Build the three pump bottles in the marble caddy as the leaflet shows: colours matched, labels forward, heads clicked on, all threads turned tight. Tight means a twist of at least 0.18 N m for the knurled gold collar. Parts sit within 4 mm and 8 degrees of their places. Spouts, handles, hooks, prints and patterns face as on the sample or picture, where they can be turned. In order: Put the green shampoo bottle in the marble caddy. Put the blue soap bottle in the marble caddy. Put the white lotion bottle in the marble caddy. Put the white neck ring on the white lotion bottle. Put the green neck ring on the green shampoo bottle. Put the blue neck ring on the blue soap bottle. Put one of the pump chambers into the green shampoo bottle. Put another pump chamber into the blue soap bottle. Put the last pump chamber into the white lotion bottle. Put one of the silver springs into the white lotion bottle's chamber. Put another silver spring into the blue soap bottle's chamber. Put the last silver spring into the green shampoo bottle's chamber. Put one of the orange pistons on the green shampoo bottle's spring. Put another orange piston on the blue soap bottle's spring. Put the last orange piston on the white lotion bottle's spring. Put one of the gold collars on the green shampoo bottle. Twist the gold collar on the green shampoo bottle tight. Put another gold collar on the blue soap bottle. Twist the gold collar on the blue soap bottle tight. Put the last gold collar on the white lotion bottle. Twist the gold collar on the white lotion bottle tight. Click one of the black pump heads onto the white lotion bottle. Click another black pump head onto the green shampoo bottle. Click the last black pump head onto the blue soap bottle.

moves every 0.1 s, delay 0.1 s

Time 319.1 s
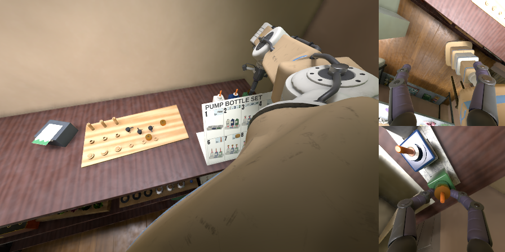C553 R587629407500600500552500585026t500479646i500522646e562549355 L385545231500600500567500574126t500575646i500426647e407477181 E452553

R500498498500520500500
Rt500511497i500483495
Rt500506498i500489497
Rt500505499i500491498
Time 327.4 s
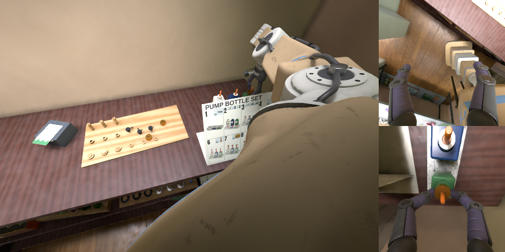C553 R587630407500600499478501598025t500480645i500522646e563549354 L385545231500600500567500574126t500575646i500426647e407477181 E452553

Rt500496500i500503500
Rt500493500i500506500
Rt500492500i500506500
Rt500495500i500504500
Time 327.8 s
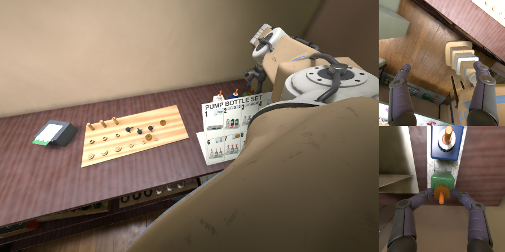C553 R587630407500600499479501598036t500474646i500527646e563549354 L385545231500600500567500574126t500575646i500426647e407477181 E452553

Ri500501500
hold
hold
R499489497t500491500i500509500e500492502
R497479497e500484504
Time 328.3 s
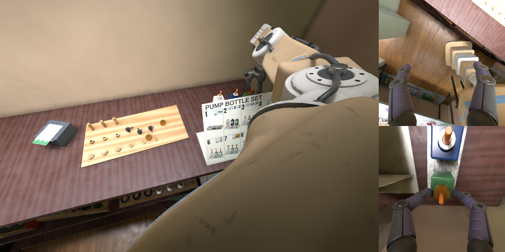C553 R587630407500600499479501598042t500470646i500529646e563549354 L385545231500600500567500574126t500575646i500426647e407477181 E452553

R491474495501498500500e499480503
R484473491500496500500e499478504
R479474487498494500500e503477501
R479483486497492500500e521478495
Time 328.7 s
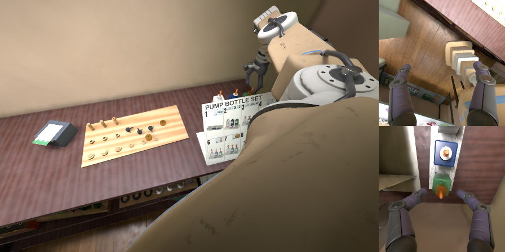C553 R582619406500600499475500597059t500462646i500538646e563541356 L385545231500600500567500574126t500575646i500426647e407477181 E452553

R479489488499489499500
R480492489500488500500
R480493489499488500500
R479494489498488500500
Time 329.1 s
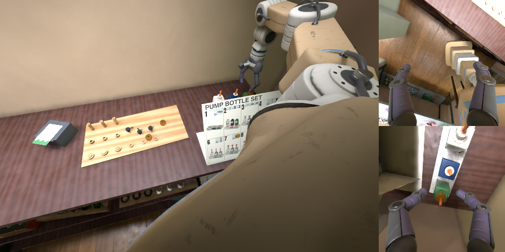C553 R574615402501600498460502592059t500462646i500538646e574534352 L385545231500600500567500574126t500575646i500426647e407477181 E452553

R479494490498488500500
R469495486497479501500
R452498481496465502500e489491504
R441501477496456502500e481492507
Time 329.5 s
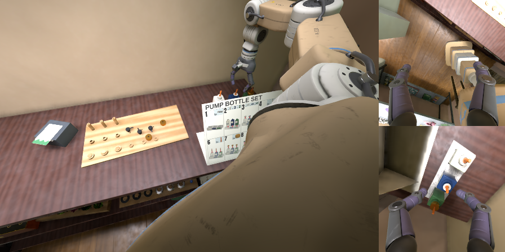C553 R561614397502600495436505576059t500462646i500538646e575532352 L385545231500600500567500574126t500575646i500426647e407477181 E452553

R439503478496454503500e472495509
R437505479495452504500e465496511
R438507480496453505500e460498509
R437507480497453505500e456497507
